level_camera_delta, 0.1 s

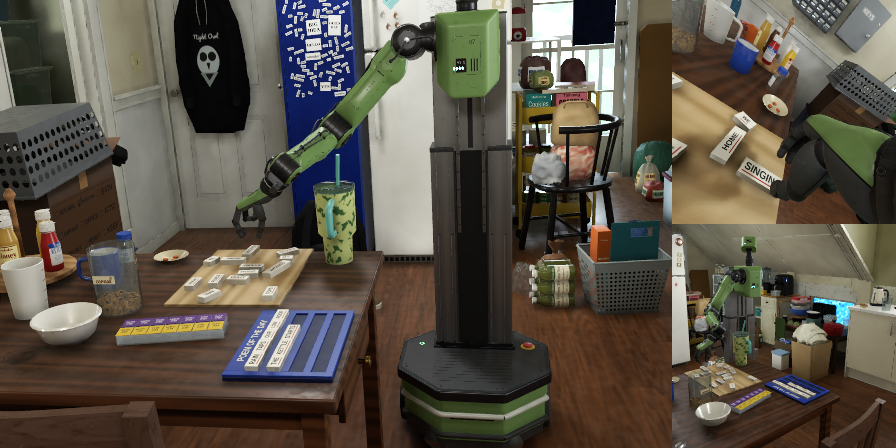R -286 585 1960, -7 100 5, -96 -8 26, 33, tips 14 23 125, 24 71 125, 6 71 125, -10 40 66. Base. Camera 653, -2 28 96, 100 7 0

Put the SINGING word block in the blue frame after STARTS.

R500501500500500500501t500500500i500500500m500500500r500500500 B500500500
